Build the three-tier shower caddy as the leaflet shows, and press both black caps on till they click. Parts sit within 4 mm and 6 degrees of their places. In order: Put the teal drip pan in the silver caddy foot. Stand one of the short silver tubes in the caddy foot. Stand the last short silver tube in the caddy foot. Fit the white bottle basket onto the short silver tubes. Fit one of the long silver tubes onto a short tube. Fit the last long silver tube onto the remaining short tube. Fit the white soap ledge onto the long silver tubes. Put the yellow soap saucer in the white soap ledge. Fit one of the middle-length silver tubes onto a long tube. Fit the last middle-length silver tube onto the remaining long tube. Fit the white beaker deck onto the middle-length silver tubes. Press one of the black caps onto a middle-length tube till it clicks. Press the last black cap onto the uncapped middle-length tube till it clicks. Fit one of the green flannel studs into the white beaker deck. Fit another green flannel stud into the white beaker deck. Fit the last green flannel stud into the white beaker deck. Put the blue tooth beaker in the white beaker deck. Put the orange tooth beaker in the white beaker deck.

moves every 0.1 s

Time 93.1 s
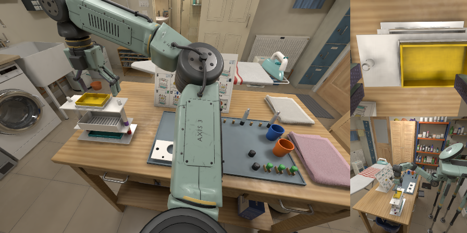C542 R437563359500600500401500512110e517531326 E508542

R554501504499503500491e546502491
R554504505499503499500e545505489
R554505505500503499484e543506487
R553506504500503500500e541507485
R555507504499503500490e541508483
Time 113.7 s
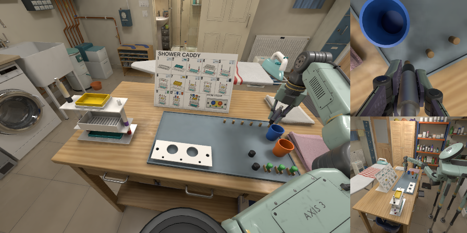C542 R614600366500600500422500563017e587559282 E508542

R475469498500499500500e498481495
R463471497e499484491
R455477497e500488492
R451481497e499489493
R449483497e498489496
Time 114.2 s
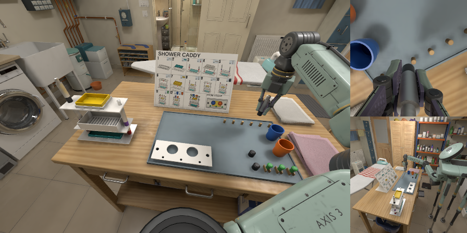C542 R592586364501600500422500562017e587550277 E508542

R450484497e497490499
R448485497499499501500e496490501
R449486497e496492502
R449487497e495492505
R448487497e493490507
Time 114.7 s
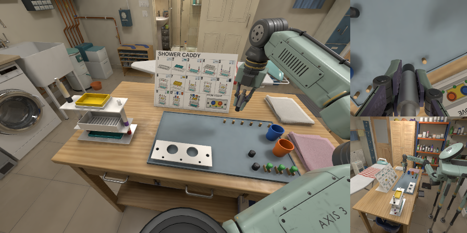C542 R565579362501600500421501561017e584545278 E508542

R449486497500499501500e492489509
R448486497e491489511
R448486497e489487513
R449486497e487487515
R448486497e485486516
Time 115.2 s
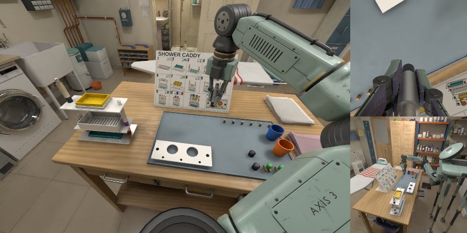C542 R537571361500600500421500561017e579538284 E508542

R448487497e483486517
R449487497500499500500e481486518
R450486497e480486519
R450486497e480493524
R449486497e479499528
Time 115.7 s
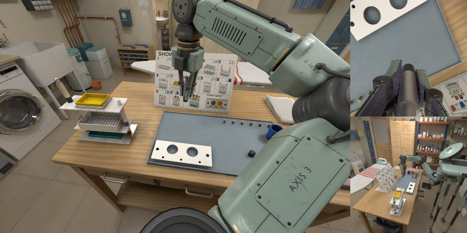C542 R509564359501600500420501560017e569531295 E508542

R449487497e475495526
R448486497500499501500
R449486497e471498527
R450487497
R449488497
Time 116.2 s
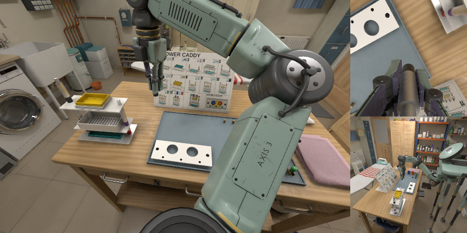C542 R481556357500600500420500559017e553529309 E508542

R448488496e462495522
R449488496500499500500e460500524
R453491498e462498519
R456494498e465495512
R465497498e473495507
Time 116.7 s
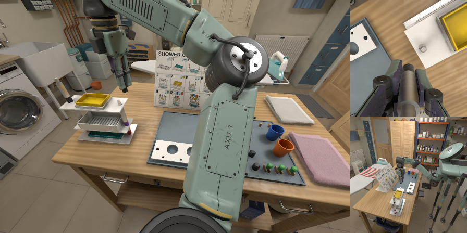C542 R456551355501600499419501559017e532526319 E508542

R474499498
R485502499
R492504500
R497503500
R499502500
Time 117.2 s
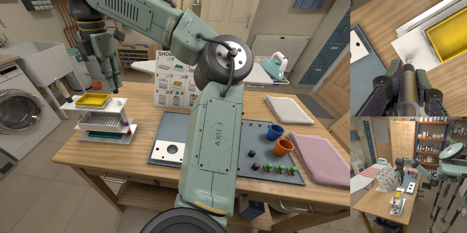C542 R450553355500600500419500559017e526526321 E508542

hold
R500500500
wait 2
R500504500
R500508500
R499513500
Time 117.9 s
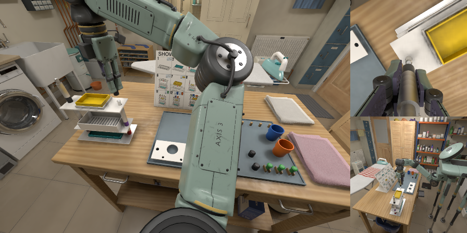C542 R449555355500600500419500559017e526527322 E508542

R499515500
R500514500e505504501
R500510500e504502499
R500507500
R500507500
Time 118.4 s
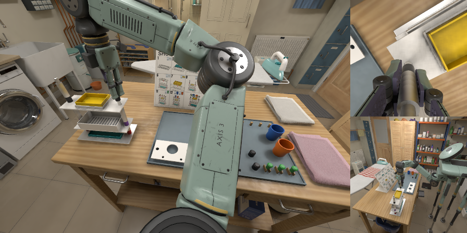C542 R449561355500600500419500559017e528529323 E508542

R500509500
R500510500
R500509500
R500508500500500500512
R500505500
